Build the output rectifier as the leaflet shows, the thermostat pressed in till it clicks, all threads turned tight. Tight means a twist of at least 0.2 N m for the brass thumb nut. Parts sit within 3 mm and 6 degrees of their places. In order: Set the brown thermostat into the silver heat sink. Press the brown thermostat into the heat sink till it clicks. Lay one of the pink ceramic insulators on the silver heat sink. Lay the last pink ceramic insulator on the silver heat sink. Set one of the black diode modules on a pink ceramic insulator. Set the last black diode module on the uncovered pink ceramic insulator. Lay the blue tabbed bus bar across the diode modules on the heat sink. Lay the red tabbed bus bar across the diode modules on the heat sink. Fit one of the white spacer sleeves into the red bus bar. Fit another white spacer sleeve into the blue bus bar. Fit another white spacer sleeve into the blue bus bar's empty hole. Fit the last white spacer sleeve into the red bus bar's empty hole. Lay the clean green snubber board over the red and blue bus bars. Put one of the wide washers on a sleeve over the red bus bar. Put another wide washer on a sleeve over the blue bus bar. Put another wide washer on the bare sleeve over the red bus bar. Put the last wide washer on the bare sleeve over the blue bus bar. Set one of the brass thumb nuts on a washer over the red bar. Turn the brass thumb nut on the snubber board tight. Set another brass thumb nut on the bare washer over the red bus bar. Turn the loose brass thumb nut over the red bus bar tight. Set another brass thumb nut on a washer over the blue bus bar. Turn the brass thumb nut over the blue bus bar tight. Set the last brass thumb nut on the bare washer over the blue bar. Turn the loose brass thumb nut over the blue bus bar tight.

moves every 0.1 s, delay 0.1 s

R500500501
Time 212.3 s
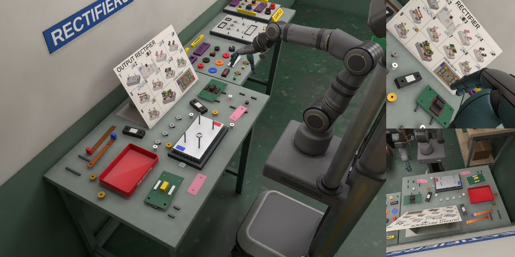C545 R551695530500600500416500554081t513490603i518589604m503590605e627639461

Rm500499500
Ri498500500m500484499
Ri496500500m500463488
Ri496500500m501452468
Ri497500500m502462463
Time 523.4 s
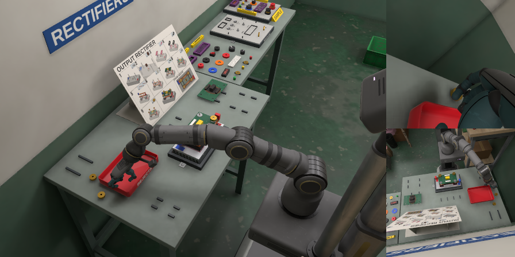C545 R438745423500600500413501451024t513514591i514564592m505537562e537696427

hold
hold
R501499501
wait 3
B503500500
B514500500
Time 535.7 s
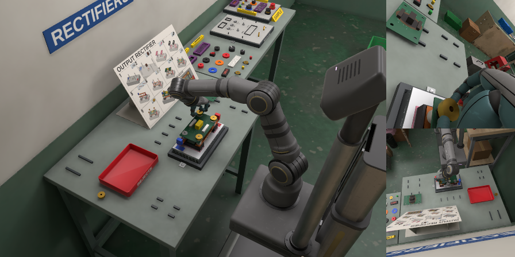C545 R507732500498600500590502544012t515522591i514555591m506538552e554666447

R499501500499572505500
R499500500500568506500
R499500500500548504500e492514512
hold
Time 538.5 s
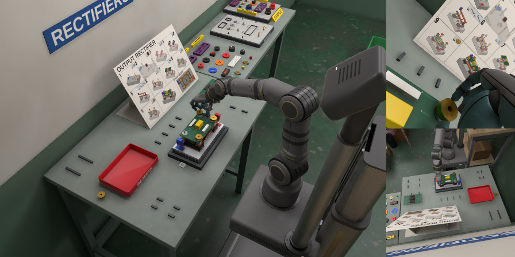C545 R508732501501600500423501563020t513516590i514562591m505536562e575657430

R497499501500445501500
R497499501500436501500
R498499500500429501500e480516549
R499500500500427501500
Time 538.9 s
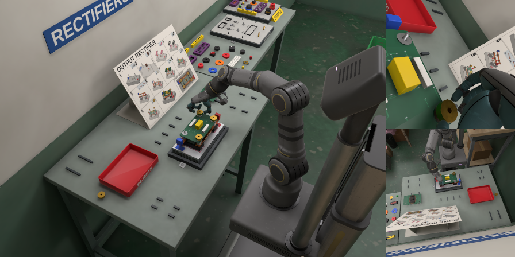C545 R507731501501600500401501513020t513516590i514562591m505536562e571658438

R500500500500427501500
R499500499500427501500
R500500499500427499500
R500500498501427499500
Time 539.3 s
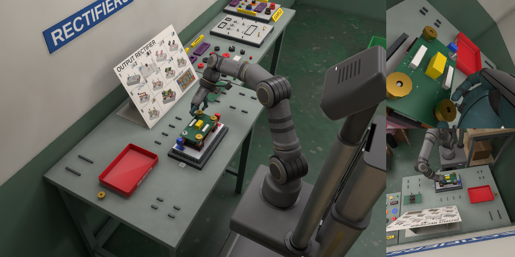C545 R506731501500600501434501425020t513516590i514562591m505536562e564667456

R501501499504428498500
R501501498506428499500
R501501499507428500500
R500501499505432501500
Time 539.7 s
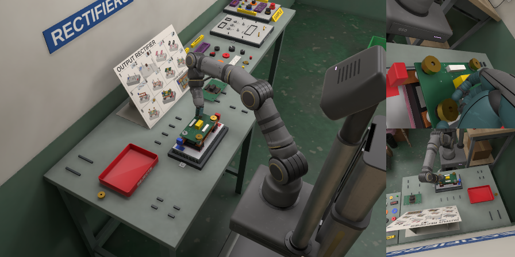C545 R507732501498600506514506401020t513516590i514562591m505536562e553678466

R500500499503451501500
R500500499501474500500
hold
hold
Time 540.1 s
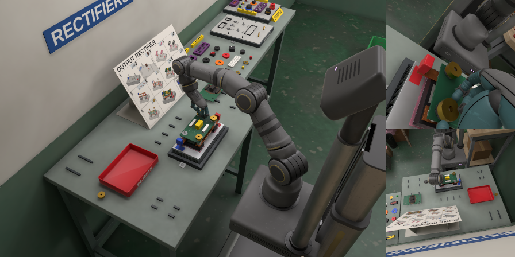C545 R507732501494600507563509423020t513516590i514562591m505536562e549680464

hold
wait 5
Rt501505500i501495500
R500499500500501500500
hold
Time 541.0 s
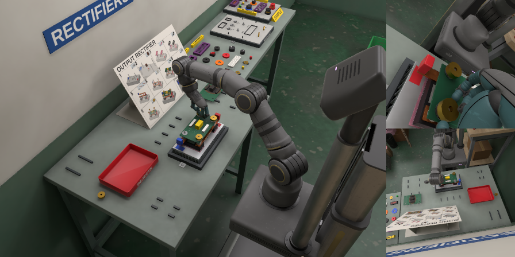C545 R507732501494600507563509423019t514517590i514561591m505536562e548680464

R500499500500504500500i500495500
R500499500500512500500t499497500i500495500
R500499500499523500500t500498500i500499500
R500500501498541500500t500502499i500498498
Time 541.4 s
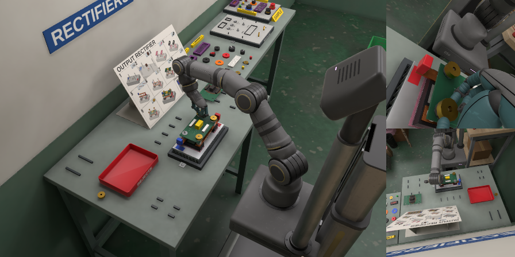C545 R507732500495600507559509420014t514520590i514556592m506536562e549680464

R499500502496557499500t500507498i501495497m500500498
R499500502493568499500t501509497i502492496m500500497
R500499502492572500500t501507498
R500499502494574501500t501508498i501490497m500500497
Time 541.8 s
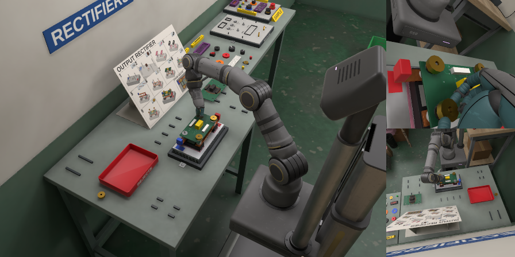C545 R507732501499600507515507401012t514521590i515555591m506536561e553678465

R501499501497574501500i501490496m500500497
R501499501499575501500
R501500501500574501500m500500497
R501500500500575501500
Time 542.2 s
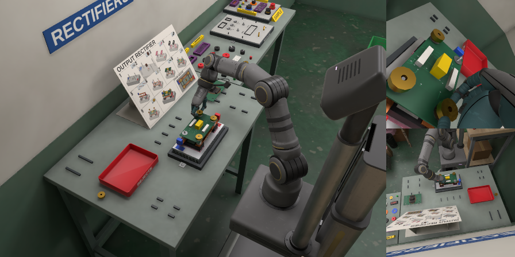C545 R506732501501600500427501432011t514522590i514555592m506536557e564667457

R501500500500573500500
R501500499500568500500m500500498
R501500499500561500500
R501500499501555500500
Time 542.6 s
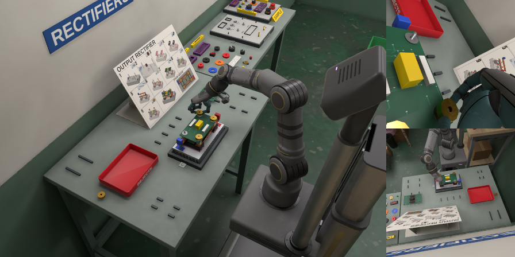C545 R507732502501600500400501502011t514522590i514555592m506536555e572658439

R501500499501549500500
R500500499501545500500m500501499
R500500498501543500500
R500500498501543500500
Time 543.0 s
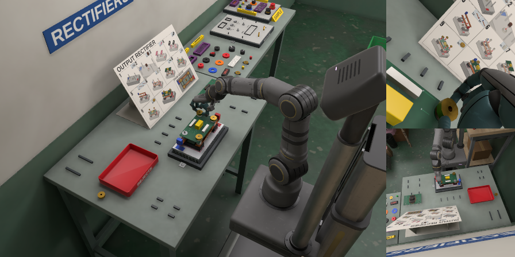C545 R508732501501600499426501568011t514522590i514556592m506537554e575657430

R500500498501545500500
R499500499501547500500
R499500499501554500500
R499500499501562499500
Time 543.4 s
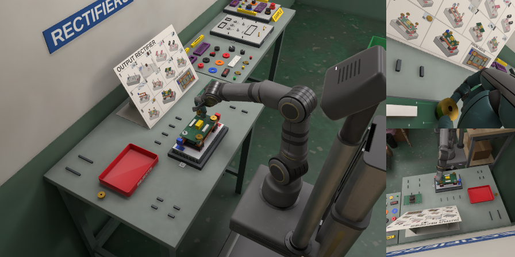C545 R508732501500600499471501596012t514523590i514556592m506537553e574657430

R499500499501569499500
R499500499501573499500
R499500499501574499500
R499500499500574499500
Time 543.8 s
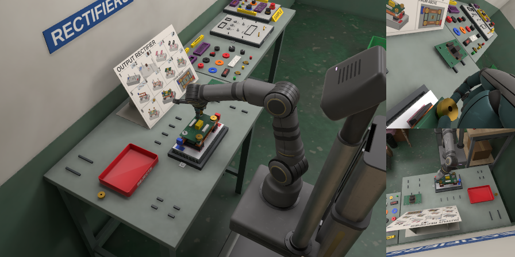C545 R508732501499600499546501589012t514523590i514556592m506537553e563660439

R499500500499574500500
R499500500499574503500
R499500500499573505500
R499500500500572506500
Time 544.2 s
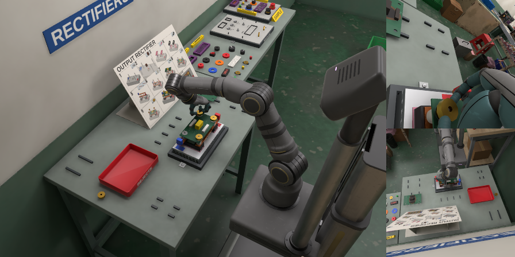C545 R507732500498600500595502532012t514522590i514556592m506537553e549670451

R499500500500556504500
R499500500500533502500
hold
hold
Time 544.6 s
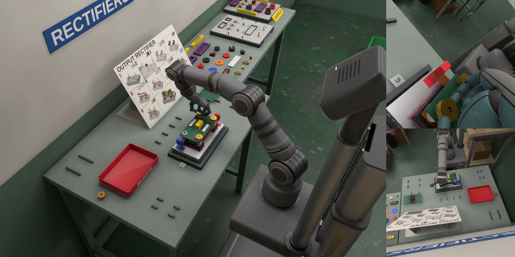C545 R507732500493600504588508454012t514522591i514556592m506537553e545677458

hold
R500500501500498500500i502491496
R500500501500494500500t500503499i501496498
R500500501500483499500t500499500i499500500
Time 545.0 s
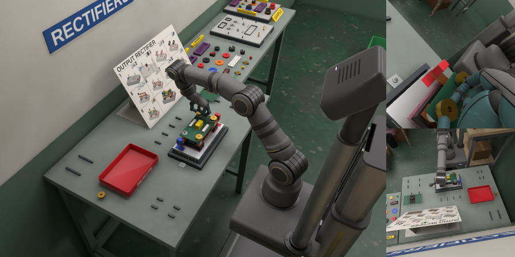C545 R507732500493600504587508452012t514522591i514556592m506537553e545677458

R501499502500469498500i500501500
R501498502499452496500t500498500i500502500e507485486
R501497501500439494500t499497500i500502500
R501498501501431495500t499496500i499504500
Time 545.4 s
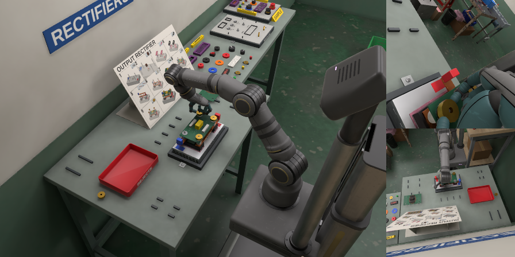C545 R507732501495600501599505490015t515520591i514558592m506537553e545675455

R501498500501428496500t498495500i499505500m500499504
R501499501501427498500t499497500m500500505
R501499501501427499500t500499500i500502500m500501506
R501499501501427500500m500500505
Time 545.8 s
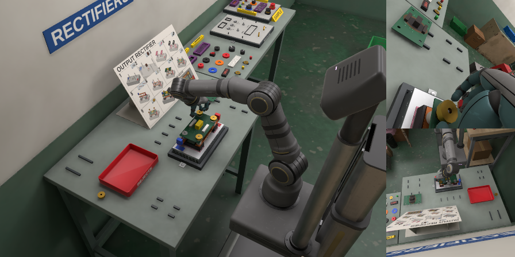C545 R508731501499600499573501568022t513516591i514562592m506537557e554665445

R500500501500428500500m500500504
R500500501500431500500m500499503
R499500501500435500500
R499499501500442500500
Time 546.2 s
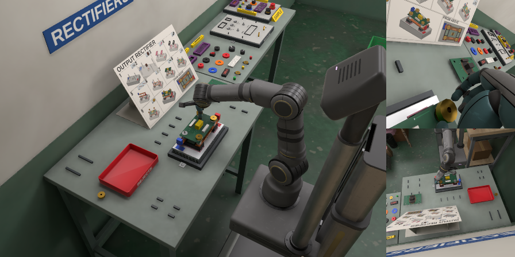C545 R508732501500600499498501600021t514516591i514563592m506537561e569657434

R499499501500449501500
R499499502500454501500
R499499503501456501500
R499499502501456500500
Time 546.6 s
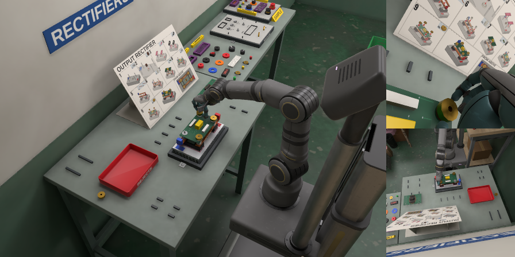C545 R508732501501600498441502581021t514516591i514563592m506536562e575656429

R499500502501455500500
R498500501500452501500
R497500501500444501500
R497499500500436501500
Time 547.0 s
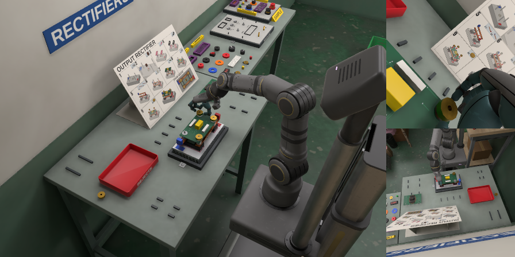C545 R508732501502600499411502546021t514516591i514563592m506536562e574657433

R497499500500430501500
R498499500500427501500e479523553
R499500499499426501500
R500500499499426500500
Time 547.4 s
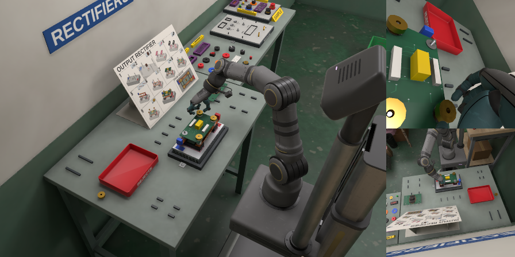C545 R507731501501600501405501470021t514516591i514563592m506536562e567661447

R501500499500427499500
R500500499502428499500
R500501498504428499500
R501501498506428499500
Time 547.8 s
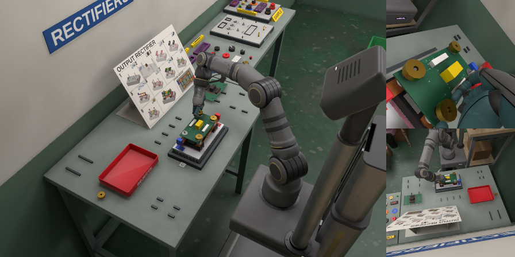C545 R507731501500600503472503404021t514516591i514563592m506536562e559673463

R501501499506428500500
R501501499505432501500
R500500500503452501500
R500500499501474500500
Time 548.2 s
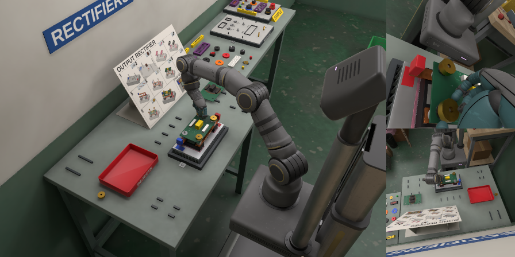C545 R507732501496600507544508411021t514516591i514563592m506536562e550680465

hold
hold
hold
Rt500503500i500497500
R500499500500501500500t501505500i501495500
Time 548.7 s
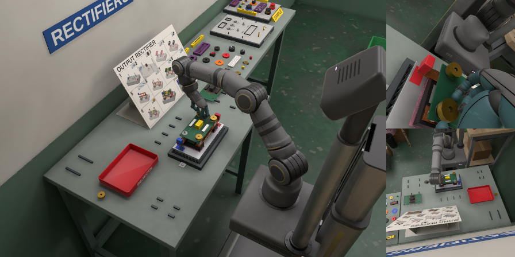C545 R507732501494600507563509423021t514516591i514563592m506536562e549680464

R500499500500502500500i501495500
R500499500500504500500i501495500
R500499500500512500500t499499500i500495500
R500500501500523500500t499497500i500495500
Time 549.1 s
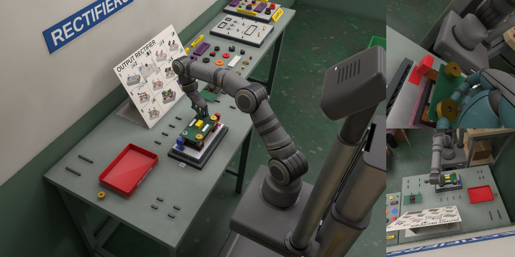C545 R507732500495600507562509422015t514520591i515557592m506536562e549680464

R500500501498541500500t500500499i500498499
R500500502496557499500t501505498i501495497m500500498
R499500502493568500500t501509497i502492496m500500497
R499499502493573500500
